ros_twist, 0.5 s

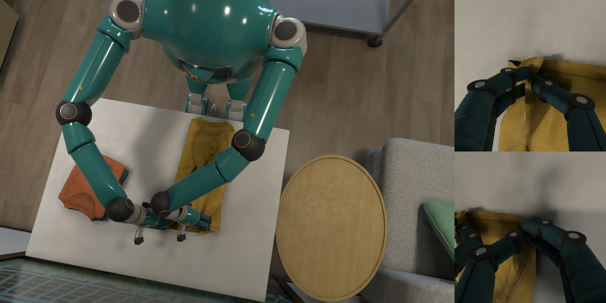R 655 -64 38, 12 38 -91, 12 -92 -37, 0, tips 0 -6 145, 12 -2 143, -12 5 148. L 634 71 33, 19 48 -86, 10 -88 -47, 0, tips 0 7 144, 12 -6 146, -12 -7 146. Base. Camera 605 156 1179, -20 -4 -98, -17 99 -1

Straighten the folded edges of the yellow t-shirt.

right_twist: {linear: {x: 0.000, y: 0.000, z: 0.000}, angular: {x: 0.00, y: 0.00, z: 0.00}}
right_gripper: {position: 0.000}
right_thumb: {thumb_x: 0.000, thumb_y: 0.000, thumb_z: 0.000}
right_index: {index_x: 0.000, index_y: 0.000, index_z: 0.000}
right_middle: {middle_x: 0.000, middle_y: 0.000, middle_z: 0.000}
left_twist: {linear: {x: 0.001, y: -0.001, z: 0.000}, angular: {x: 0.00, y: 0.00, z: 0.00}}
left_gripper: {position: 0.031}
left_thumb: {thumb_x: 0.000, thumb_y: 0.021, thumb_z: 0.004}
left_index: {index_x: 0.000, index_y: -0.019, index_z: 0.003}
left_middle: {middle_x: 0.000, middle_y: -0.018, middle_z: 0.003}
cmd_vel: {linear: {x: 0.000, y: 0.000}, angular: {z: 0.000}}
